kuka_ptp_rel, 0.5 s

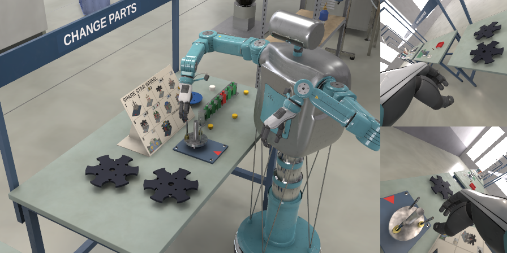R joints 78 72 -78 119 84 -52 0, 441 -253 181, 1 0 -100, 70 72 1, 30, tips 15 25 124, 22 69 125, 4 69 125. L joints 98 76 -63 133 81 -91 55, 395 302 345, 0 0 -100, -100 0 0, 27, tips 15 -25 124, 22 -67 125, 4 -68 125. Torso joints 371. Base. Camera 1389 1430 1348, -42 -73 -54, -87 49 1

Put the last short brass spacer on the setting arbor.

R: PTP_REL {A1 3.53, A2 3.73, A3 4.17, A4 -4.41, A5 4.85, A6 -5.53, A7 0.48}
R: GRIP(30.2)
L: PTP_REL {A1 -0.02, A2 0.07, A3 0.00, A4 -0.01, A5 0.01, A6 0.05, A7 -0.06}
